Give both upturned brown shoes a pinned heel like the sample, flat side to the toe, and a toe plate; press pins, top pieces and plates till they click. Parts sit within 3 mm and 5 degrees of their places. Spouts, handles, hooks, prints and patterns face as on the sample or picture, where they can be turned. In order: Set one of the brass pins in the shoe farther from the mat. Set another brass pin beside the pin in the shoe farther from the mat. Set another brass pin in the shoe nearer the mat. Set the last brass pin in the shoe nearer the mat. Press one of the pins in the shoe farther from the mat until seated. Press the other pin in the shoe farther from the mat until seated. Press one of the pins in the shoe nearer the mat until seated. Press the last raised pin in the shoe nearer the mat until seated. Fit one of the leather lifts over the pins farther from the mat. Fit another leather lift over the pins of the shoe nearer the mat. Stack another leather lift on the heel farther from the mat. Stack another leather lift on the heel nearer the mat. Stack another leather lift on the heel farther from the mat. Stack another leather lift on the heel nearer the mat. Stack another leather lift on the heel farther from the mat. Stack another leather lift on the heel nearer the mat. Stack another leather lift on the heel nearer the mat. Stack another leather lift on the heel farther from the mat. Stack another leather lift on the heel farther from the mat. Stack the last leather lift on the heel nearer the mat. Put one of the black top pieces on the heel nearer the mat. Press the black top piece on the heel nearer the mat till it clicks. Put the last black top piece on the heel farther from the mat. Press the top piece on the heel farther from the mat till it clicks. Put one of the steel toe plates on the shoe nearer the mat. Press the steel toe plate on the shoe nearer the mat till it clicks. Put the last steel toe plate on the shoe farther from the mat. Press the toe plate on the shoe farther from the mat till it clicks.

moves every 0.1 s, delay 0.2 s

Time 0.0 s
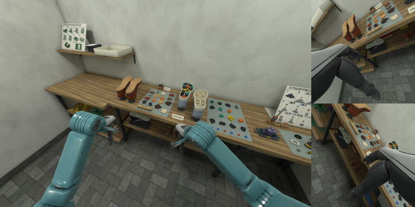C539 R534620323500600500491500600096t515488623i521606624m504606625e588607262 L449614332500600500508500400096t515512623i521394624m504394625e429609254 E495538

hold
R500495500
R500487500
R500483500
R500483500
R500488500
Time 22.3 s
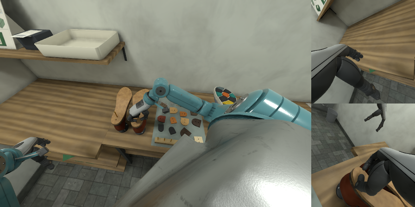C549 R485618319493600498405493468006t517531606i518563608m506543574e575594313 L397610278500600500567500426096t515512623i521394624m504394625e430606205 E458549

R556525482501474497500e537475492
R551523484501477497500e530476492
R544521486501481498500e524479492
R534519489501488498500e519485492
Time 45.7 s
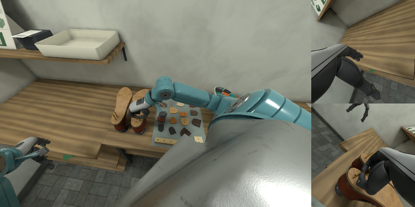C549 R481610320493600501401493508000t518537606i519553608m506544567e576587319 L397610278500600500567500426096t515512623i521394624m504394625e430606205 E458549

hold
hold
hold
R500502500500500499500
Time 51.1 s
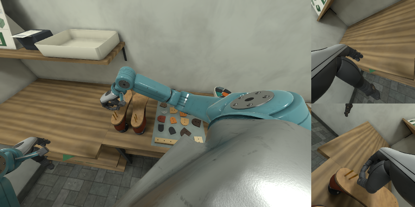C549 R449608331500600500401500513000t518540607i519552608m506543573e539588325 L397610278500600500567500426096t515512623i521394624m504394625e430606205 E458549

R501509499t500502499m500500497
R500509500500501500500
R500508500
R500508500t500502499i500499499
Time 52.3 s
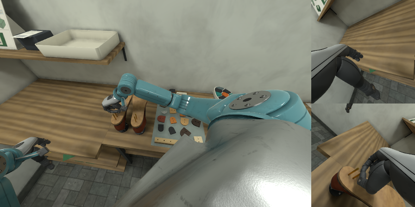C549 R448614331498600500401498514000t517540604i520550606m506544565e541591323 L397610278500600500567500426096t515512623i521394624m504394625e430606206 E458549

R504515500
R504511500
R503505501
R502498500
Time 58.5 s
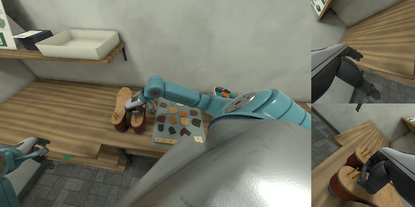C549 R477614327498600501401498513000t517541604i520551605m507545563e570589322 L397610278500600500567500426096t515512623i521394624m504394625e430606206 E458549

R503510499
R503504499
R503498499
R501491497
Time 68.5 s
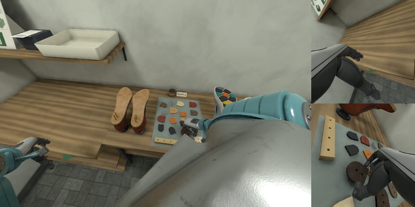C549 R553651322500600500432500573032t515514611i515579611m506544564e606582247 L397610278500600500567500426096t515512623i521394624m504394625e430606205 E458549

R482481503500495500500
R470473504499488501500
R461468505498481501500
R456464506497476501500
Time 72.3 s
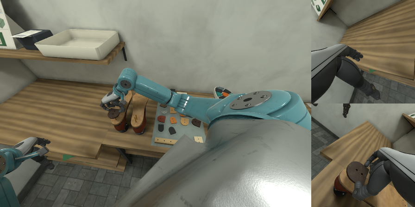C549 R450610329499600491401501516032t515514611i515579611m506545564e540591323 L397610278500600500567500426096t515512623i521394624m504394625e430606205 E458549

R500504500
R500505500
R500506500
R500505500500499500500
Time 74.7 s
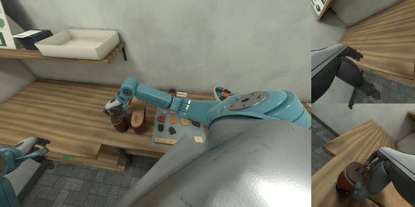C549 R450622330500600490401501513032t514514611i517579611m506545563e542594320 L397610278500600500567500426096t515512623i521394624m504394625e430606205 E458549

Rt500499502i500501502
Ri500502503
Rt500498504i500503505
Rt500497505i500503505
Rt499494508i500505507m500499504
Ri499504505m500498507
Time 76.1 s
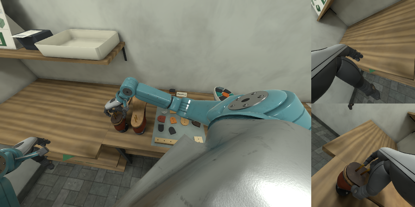C549 R450621330500600490401501513044t515506621i515587621m506543574e541593320 L397610278500600500567500426096t515512623i521394624m504394625e430606205 E458549

R506470502
R517465505
R533472510
R548487514
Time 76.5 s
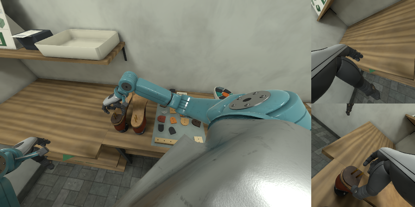C549 R451612330500600491401501513044t515506621i515588621m506543574e541591323 L397610278500600500567500426096t515512623i521394624m504394625e430606205 E458549

R557498516
R560500517
R559500517e558488494
R559501517e556484490
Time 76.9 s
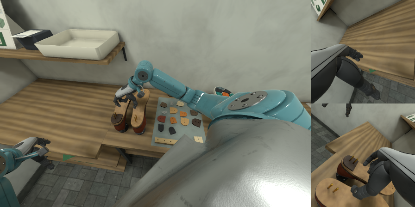C549 R469605335499600491401501513044t515506621i515588621m506543574e557587326 L397610278500600500567500426096t515512623i521394624m504394625e430606205 E458549

R556501516500504499500e554481487
R551500515500510499500e549481483
R548500514500518499500e544486476
R549500514501526499500e539494467
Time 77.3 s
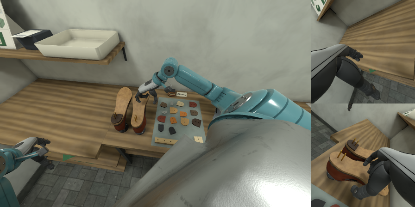C549 R495605342499600491401500515044t515506621i515588621m506543574e583580322 L397610278500600500567500426096t515512623i521394624m504394625e430606205 E458549

R553501514502532499500e532506458
R558502515502535499500
R560506513501537498500
R561512509501538498500
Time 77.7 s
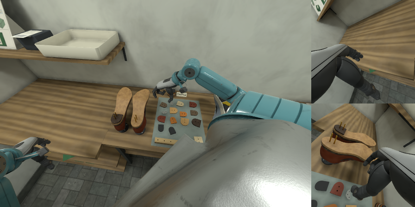C549 R519605349496600494416500554044t515506621i515588621m506543574e602580302 L397610278500600500567500426096t515512623i521394624m504394625e430606205 E458549

R558520503501538498500
R555529496501537497500
R550536490501537497500
R544541484500538498500
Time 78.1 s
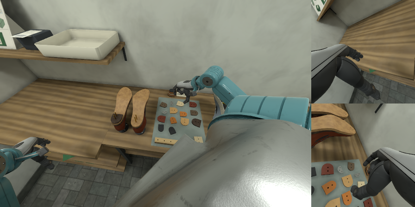C549 R542609353495600497451500587044t515506621i515588621m506543574e605586285 L397610278500600500567500426096t515512623i521394624m504394625e430606205 E458549

R539544481500537498500
R536545480500536497500
R532542481500532498500e473513463
R526538483499526499500e487503476
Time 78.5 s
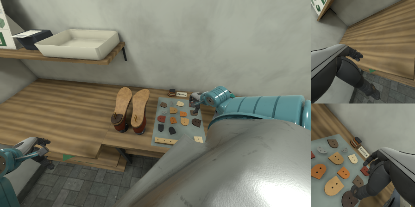C549 R562626347497600500503500600044t515506621i515588621m506543574e598594261 L397610278500600500567500426096t515512623i521394624m504394625e430606205 E458549

R521533487499517499500e500495486
R515528491500509499500e508492493
R509519494500504499500e508493497
R504509497e504497499
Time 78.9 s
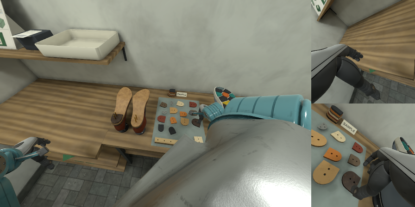C549 R575643340500600500542500591044t515506621i515588621m506543574e593595249 L397610278500600500567500426096t515512623i521394624m504394625e430606205 E458549

Re501499500
hold
hold
R499503500
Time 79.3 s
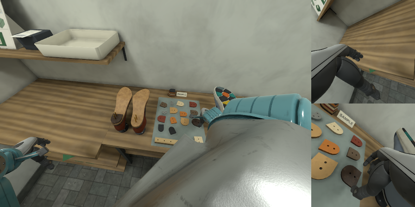C549 R577647338500600500544500590044t515506621i515588621m506543574e594594248 L397610278500600500567500426096t515512623i521394624m504394625e430606205 E458549

R499507500
R500510500
R500511500
R500511500e500500501
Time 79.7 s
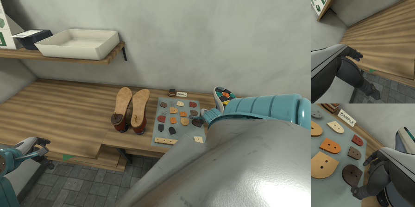C549 R577649338500600500544500590044t515506621i515588621m506543574e594595248 L397610278500600500567500426096t515512623i521394624m504394625e430606205 E458549

R500510500e503498503
R500507500e503498502
R500505500
hold
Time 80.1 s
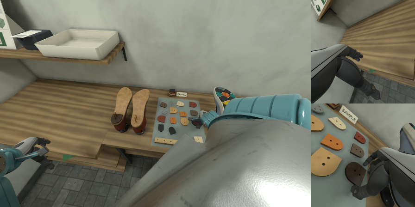C549 R577654338500600500544500590044t515506621i515588621m506543574e594595249 L397610278500600500567500426096t515512623i521394624m504394625e430606205 E458549

Rt499500500
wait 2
R500510500t501504494i500495492
R500517500t501505492
R501518499t502507492i500496492
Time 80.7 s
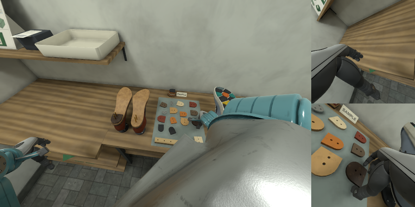C549 R577654339500600500543500590044t514506620i515587621m506543574e594595249 L397610278500600500567500426096t515512623i521394624m504394625e430606205 E458549

Rt502507493i500496493
Rt502507494i500495495
Rt501505501i500495501
R501505499t501512501i501487500m500500497
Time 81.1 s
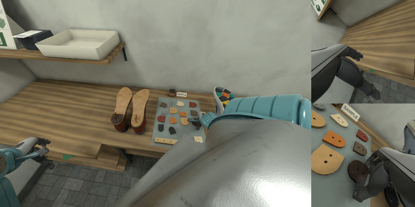C549 R576657339500600499543501590035t515513609i515582610m506543574e593596250 L397610278500600500567500426096t515512623i521394624m504394625e431606205 E458549

R501503499t502519500i503479498
R501503499t502522497i503477495m500500497
R501501499t502523495i504477493m500500497
R501498498t502520495i503481494m500500497
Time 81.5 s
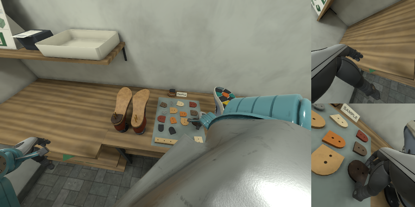C549 R576656339500600500543500590032t515514610i515579611m506543571e593596249 L397610278500600500567500426096t515512623i521394624m504394625e430606205 E458549

R501494498t501518495i503482494m500500497
R500489500
R500486500t501519495i503481494m500500497
R500491500
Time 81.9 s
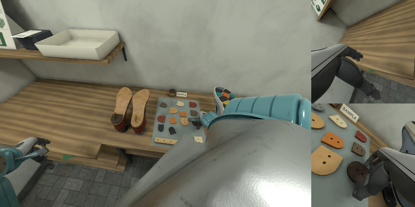C549 R577654338500600500544500590032t515514610i516579611m506543568e593595249 L397610278500600500567500426096t515512623i521394624m504394625e430606205 E458549

Rt501521495i503480493m500500497
hold
R500500500t501522494i503479492m500501498
R499498500
R491490503500498500500
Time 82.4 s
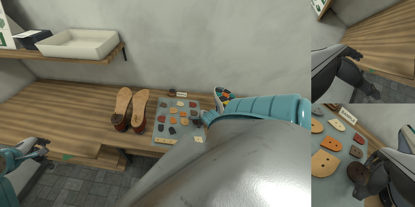C549 R577651339500600500544500590032t515515611i516579611m506544565e594595249 L397610278500600500567500426096t515512623i521394624m504394625e430606205 E458549

R482481506500494500500
R475476508500486501500e514493515
R471475508500477501500e523485520
R467472510500469501500e528479527
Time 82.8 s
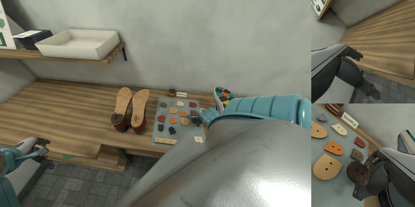C549 R573647340500600500540500592032t515515611i517579611m506544564e595595251 L397610278500600500567500426096t515512623i521394624m504394625e430606205 E458549

R462469511500464502500e530474536
R459467512500462502500e529470545
R458466513500461502500
R459466513499461502500
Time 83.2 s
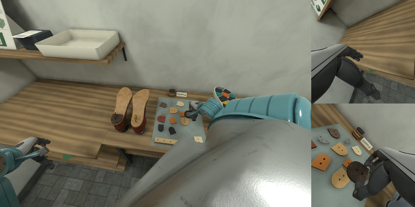C549 R556633345498600500491500600032t515515611i517579611m506544564e609583268 L397610278500600500567500426096t515512623i521394624m504394625e430606205 E458549

R458466512499461502500
R457467511499461502500
R455469508498461502500
R453474503498461502500
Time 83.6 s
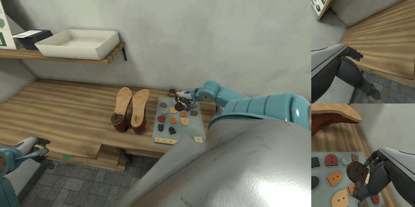C549 R540620349498600498443500582032t515515611i517579611m506544564e614571287 L397610278500600500567500426096t515512623i521394624m504394625e430606205 E458549

R452478499499463502500
R456484495499469501500
R460489491499476501500
R456494486499486501500e459440543
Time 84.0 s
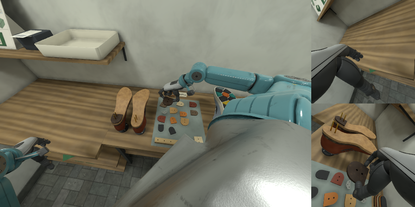C549 R518608350498600494405500532032t515515611i517579611m506544564e605549319 L397610278500600500567500426096t515512623i521394624m504394625e430606205 E458549

R449497481500494501500e447442539
R444499476e438453533
R444499474e435469526
R449501474499500501500e443484519
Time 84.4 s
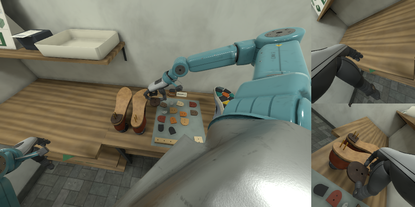C549 R501605344500600493401501514032t515515611i517579611m506544564e589529332 L397610278500600500567500426096t515512623i521394624m504394625e430606205 E458549

R455501477e451494513
R465502484e461497508
R474502489e471498504
R486501494e485501502
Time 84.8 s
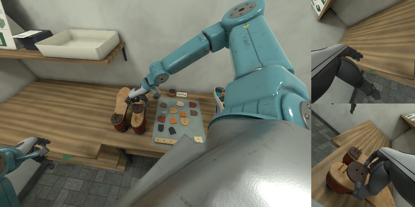C549 R479606334500600493401501513032t515515611i517579611m506544564e564520341 L397610278500600500567500426096t515512623i521394624m504394625e430606205 E458549

Re498503501
hold
hold
hold
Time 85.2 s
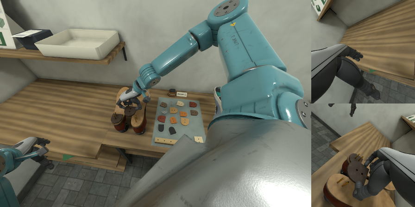C549 R472606330499600493401500513032t515515611i517579611m506544564e556519342 L397610278500600500567500426096t515512623i521394624m504394625e430606205 E458549

hold
R508502494500499500500e504499499
R515505489e510501499
R515507488500498500500e508501499
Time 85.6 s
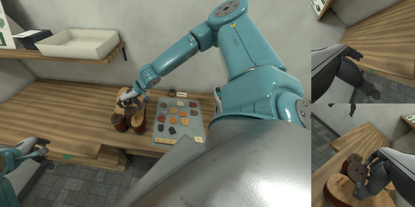C549 R472606330499600493401500513032t515515611i517579611m506544564e557520342 L397610278500600500567500426096t515512623i521394624m504394625e430606205 E458549

R511509491e504502500
R505506495e501501500
hold
hold
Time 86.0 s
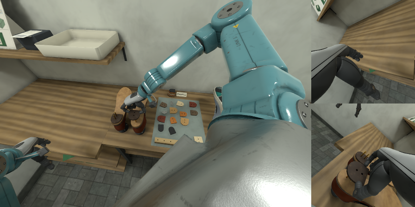C549 R477609326499600493401500511032t515515611i517579611m506544564e560520342 L397610278500600500567500426096t515512623i521394624m504394625e430606205 E458549

hold
R500500500
R500502500
R500504500
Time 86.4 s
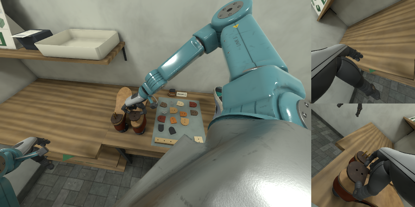C549 R478610326499600492401500511032t515515611i517579611m506544564e560520342 L397610278500600500567500426096t515512623i521394624m504394625e430606205 E458549

R500504500
R501503500
R501504500t503522494m500501499
R500505500
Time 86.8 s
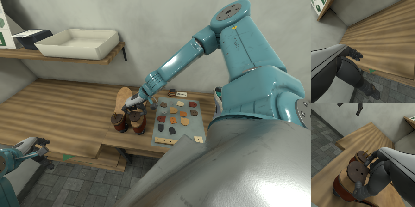C549 R478611325499600492401500511032t515515611i517579611m506544564e560521342 L397610278500600500567500426096t515512623i521394624m504394625e430606205 E458549

R500506500500501500500e496501501
R500506500e496498501
R500505500
R500505500
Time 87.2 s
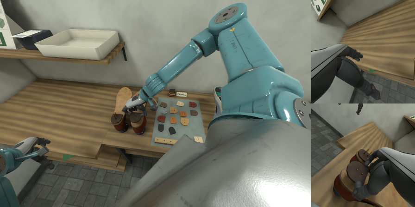C549 R478614326499600492401500512032t516515611i517579611m506545563e559523343 L397610278500600500567500426096t515512623i521394624m504394625e430606205 E458549

R500505500500501500500e498503501
R500505500e498500501
R500505500
R500505500
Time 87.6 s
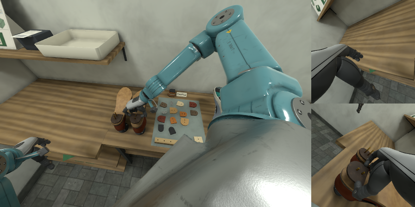C549 R478616326499600492401500513032t516515611i517579611m506545563e558524343 L397610278500600500567500426096t515512623i521394624m504394625e430606205 E458549

R500505500500501500500
R500505500e499502501
R500505500e498500501
R500506500e498501501
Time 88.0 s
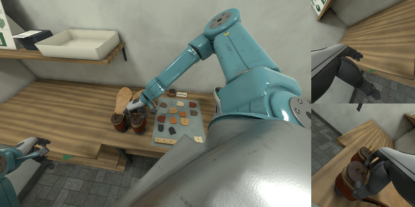C549 R478618326499600492401500513032t516515611i517579611m506545563e557525343 L397610278500600500567500426096t515512623i521394624m504394625e430606205 E458549

R500506500500501500500e497503501
R500505500e497502501
R500505500e498502501
R500505500e497502500
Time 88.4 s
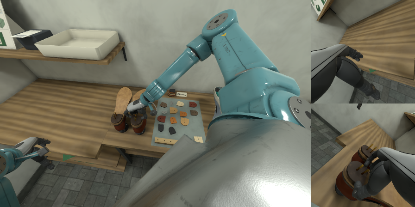C549 R478620326499600492401500514032t516515611i517579611m506545563e556526344 L397610278500600500567500426096t515512623i521394624m504394625e430606205 E458549

R500503500
hold
hold
hold
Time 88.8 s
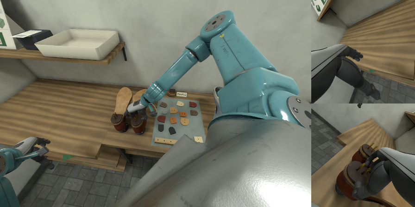C549 R478622326499600492401500514032t516515611i517579611m506545563e555527344 L397610278500600500567500426096t515512623i521394624m504394625e430606205 E458549

Rt500511498i501488497
Rt500501500i500499500
Rt500499502i500501502
Rt500499502i500502503
Rt500497504i500503504
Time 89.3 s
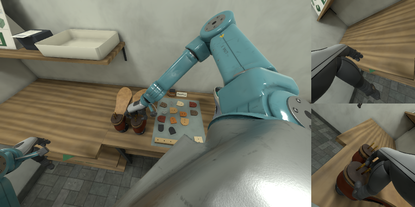C549 R478622326499600492401500514033t516514611i516579612m506545563e555527344 L397610278500600500567500426096t515512623i521394624m504394625e430606205 E458549

Rt498496506i500503505
Rt498493509i500503508m500499504
Rt500495507i499505507m500498507
Rt501497503i499504504m500498507
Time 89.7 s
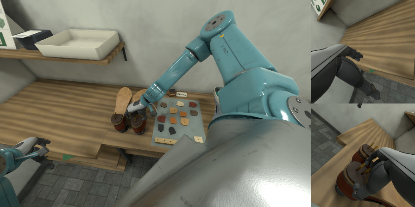C549 R478622326499600492401500514040t514509618i516584618m506545563e555527344 L397610278500600500567500426096t515512623i521394624m504394625e430606205 E458549

Rt500499500m500499507
R500499500t500499500m500500505
R500498500t500499500
R500496500t500499500
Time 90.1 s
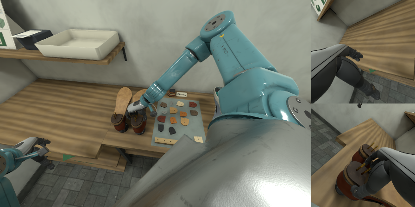C549 R478622326499600492401500514043t515507621i515588623m506543572e555527344 L397610278500600500567500426096t515512623i521394624m504394625e430606205 E458549

R500495500
R500491500
R500485500t499500500
R500478500
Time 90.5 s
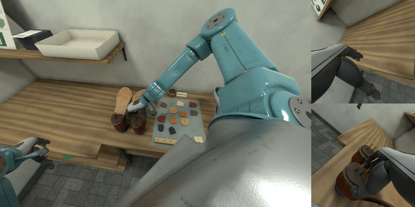C549 R478620326499600492401500514045t515506621i515588623m506543574e555525344 L397610278500600500567500426096t515512623i521394624m504394625e430606205 E458549

R500473500t501500500
R500474500t501500500
R500479500
R500486500
